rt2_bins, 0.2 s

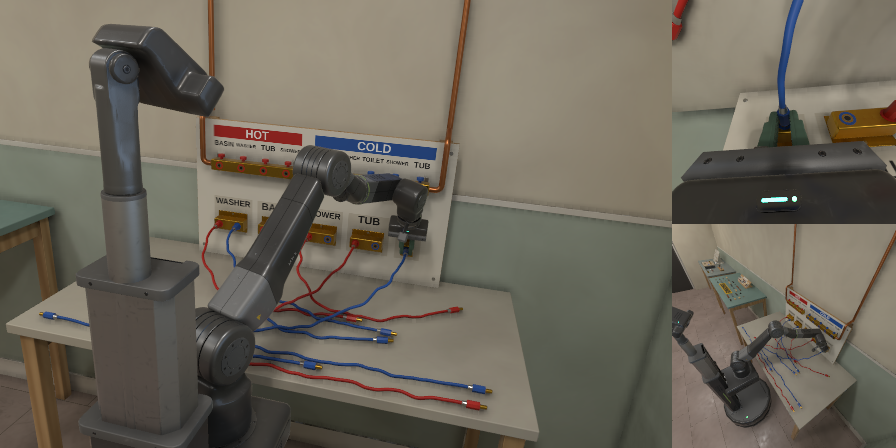R 763 -296 942, 43 1 -90, -1 100 0, 16. Base. Camera -700 -381 1531, 92 20 -34, 23 -97 6

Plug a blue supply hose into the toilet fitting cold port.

0 132 128 129 128 128 128 255 128 128 128
